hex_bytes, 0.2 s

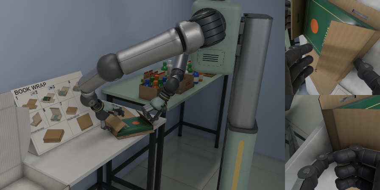R 61 685 1508, -49 86 -11, -82 -50 -28, 0, tips 0 0 145, 23 11 108, 0 11 108, -23 11 108. L -113 644 1408, 45 70 56, -44 72 -54, 73, tips 0 48 145, 23 -43 147, 0 -43 147, -23 -43 147. Base. Camera 704, 1 34 94, 100 -4 0

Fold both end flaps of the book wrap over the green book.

7E27BD7C982E80F800FFF8008008008008008008008008008008008007CB85B7A380080080084D8007F2800800800800800800800800800800800800800
